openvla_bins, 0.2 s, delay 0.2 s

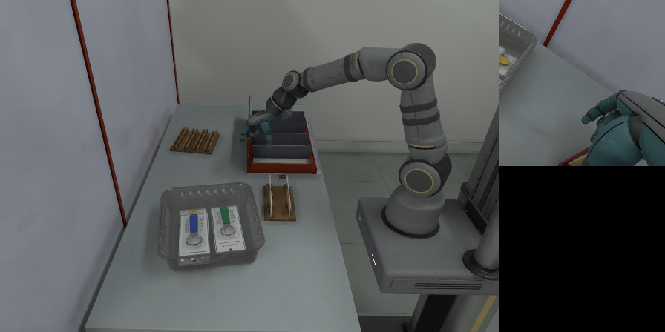R 20 -68 1166, -3 90 44, -97 -13 21, 47, tips 13 -1 105, 12 80 105, 5 36 62. Base. Camera 731, 0 -83 -55

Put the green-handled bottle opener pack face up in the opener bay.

113 153 100 127 98 108 150 128 128 128 128 128 128 128 128 128 128 128 128
